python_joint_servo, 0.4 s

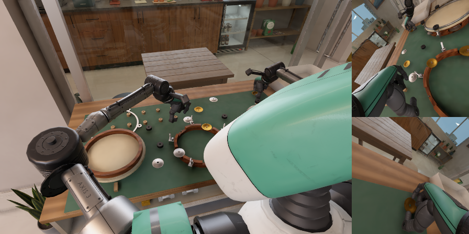R joints 109 39 -92 42 74 -56 32, 795 -413 5, -1 0 -100, 93 -38 -1, 22, tips 17 21 106, 17 71 107, 6 43 71, -10 40 63, -21 39 57. L joints 119 40 -95 93 98 -55 1, 632 54 70, -2 0 -100, -62 78 1, 32, tips 16 -15 108, 16 -79 109, 6 -43 74, -10 -40 66, -21 -39 59. Torso joints 115. Base. Camera 53 202 569, 75 -17 -64, -23 -97 -1
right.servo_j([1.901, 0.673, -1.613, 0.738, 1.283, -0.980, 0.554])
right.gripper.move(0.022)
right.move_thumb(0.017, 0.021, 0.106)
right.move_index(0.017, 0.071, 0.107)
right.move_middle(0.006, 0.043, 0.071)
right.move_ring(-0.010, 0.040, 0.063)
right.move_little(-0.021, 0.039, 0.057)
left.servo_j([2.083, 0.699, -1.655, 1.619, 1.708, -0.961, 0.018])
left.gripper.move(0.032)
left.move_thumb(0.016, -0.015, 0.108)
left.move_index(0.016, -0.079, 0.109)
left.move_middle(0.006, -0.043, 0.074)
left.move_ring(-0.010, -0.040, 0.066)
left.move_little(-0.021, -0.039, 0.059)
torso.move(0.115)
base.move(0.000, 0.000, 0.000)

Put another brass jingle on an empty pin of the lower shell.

right.servo_j([1.974, 0.686, -1.584, 0.763, 1.284, -1.069, 0.522])
right.gripper.move(0.007)
right.move_thumb(0.017, 0.026, 0.105)
right.move_index(0.017, 0.065, 0.106)
right.move_middle(0.006, 0.043, 0.069)
right.move_ring(-0.010, 0.041, 0.061)
right.move_little(-0.021, 0.040, 0.055)
left.servo_j([2.036, 0.465, -1.678, 1.359, 1.718, -0.905, -0.030])
left.move_little(-0.022, -0.039, 0.060)
